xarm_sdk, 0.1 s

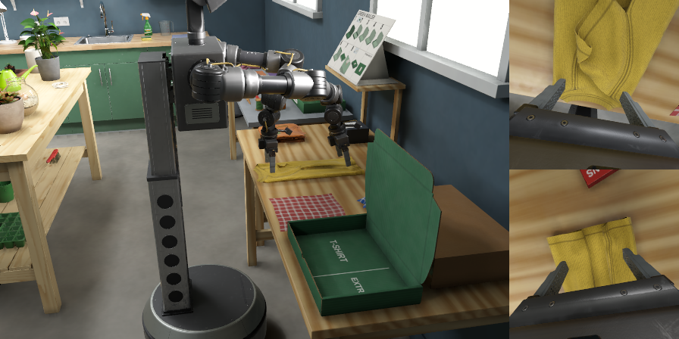R 630 9 867, 26 0 -97, 0 -100 0, 100. L 314 13 865, 0 0 -100, 1 -100 0, 100. Base. Camera -3 -1778 1658, 13 90 -41, 99 -15 -2
right.set_servo_cartesian([629.8, 9.2, 867.4, 179.9, -15.0, 0.1])
right.set_gripper_position(776)
left.set_servo_cartesian([314.4, 12.6, 865.4, -180.0, -0.3, 0.5])
left.set_gripper_position(775)
base.move(0.0, 0.0, 0.0)

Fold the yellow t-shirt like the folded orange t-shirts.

right.set_servo_cartesian([616.1, 1.3, 892.0, 180.4, -13.7, -4.2])
right.set_gripper_position(745)
left.set_servo_cartesian([314.4, 20.7, 888.8, -180.0, -0.2, 4.1])
left.set_gripper_position(745)
